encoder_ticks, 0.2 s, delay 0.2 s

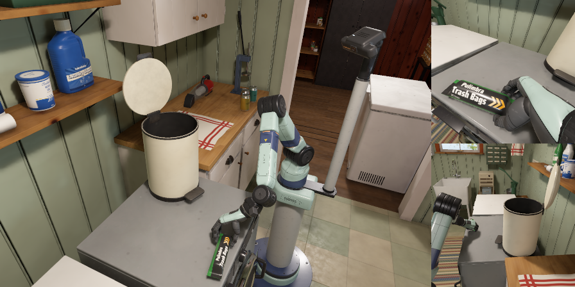R joints -55 38 38 100 -90 50 146, 175 609 29, -3 46 -89, 99 16 5, 45, tips 15 17 124, 21 78 125, 4 77 126, -12 74 122, -27 75 109. Camera -69 1296 927, 34 -78 -53, -91 -41 3
1417,2477,2480,3181,1026,2613,3709,45,15,17,124,21,78,125,4,77,126,-12,74,122,-27,75,109

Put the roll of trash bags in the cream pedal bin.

1433,2443,2497,3172,1078,2622,3659,28,18,49,116,21,59,122,4,63,122,-12,71,122,-27,72,109
